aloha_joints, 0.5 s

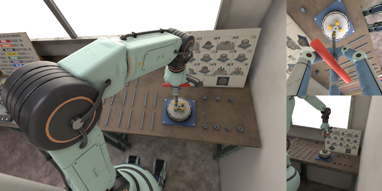R joints 29 6 108 5 58 -150, 361 -199 228, 0 0 -100, -48 88 0, 5, tips 0 -10 146, 9 5 146, -10 6 146. Torso joints 236. Base. Camera 21 -212 810, 45 23 -87, 15 -97 -18
[0.509, 0.103, 1.887, 0.095, 1.005, -2.620, 0.03, 0.000, -0.010, 0.146, 0.009, 0.005, 0.146, -0.010, 0.006, 0.146, 0.236, 0.000, 0.000, 0.000]

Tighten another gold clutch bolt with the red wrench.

[0.505, 0.101, 1.902, 0.096, 0.992, -2.600, 0.00, 0.000, 0.000, 0.141, -0.004, -0.002, 0.138, 0.004, -0.002, 0.138, 0.236, 0.000, 0.000, 0.000]
